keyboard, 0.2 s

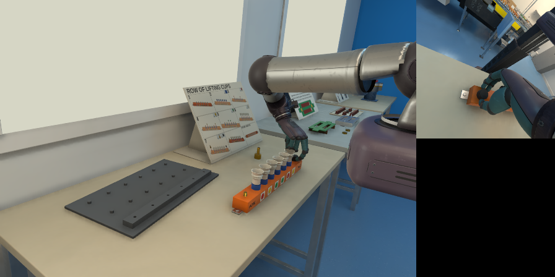R 338 365 1039, 1 100 0, 61 -1 -79, 26, tips 13 28 124, 24 69 125, 7 69 125, -9 40 64, -21 39 57. Base. Camera 418, 2 29 96, 100 -6 0

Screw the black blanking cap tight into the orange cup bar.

> d2 r1 q3
